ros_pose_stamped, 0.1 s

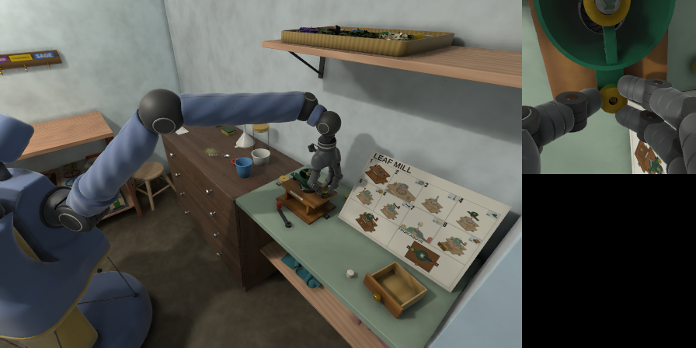R 263 -1117 128, 5 -7 -100, 61 -79 9, 12, tips 0 -17 175, 15 17 177, -15 17 177. Base. Camera -510 -1015 699, 82 14 -56, 16 -99 -2
pose: {position: {x: 0.2630, y: -1.1172, z: 0.1276}, orientation: {x: 0.946, y: 0.321, z: 0.015, w: 0.042}}
gripper: {position: 0.0118}
thumb: {thumb_x: 0.0000, thumb_y: -0.0172, thumb_z: 0.1751}
index: {index_x: 0.0152, index_y: 0.0170, index_z: 0.1770}
middle: {middle_x: -0.0152, middle_y: 0.0172, middle_z: 0.1774}
base: {forward: 0.0000, left: 0.0000, turn_left: 0.000}

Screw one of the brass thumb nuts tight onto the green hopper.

pose: {position: {x: 0.2631, y: -1.1173, z: 0.1287}, orientation: {x: 0.978, y: 0.204, z: 0.009, w: 0.042}}
gripper: {position: 0.0000}
thumb: {thumb_x: 0.0000, thumb_y: 0.0100, thumb_z: 0.1608}
index: {index_x: 0.0152, index_y: -0.0045, index_z: 0.1677}
middle: {middle_x: -0.0152, middle_y: -0.0062, middle_z: 0.1665}
base: {forward: -0.0001, left: 0.0000, turn_left: 0.000}
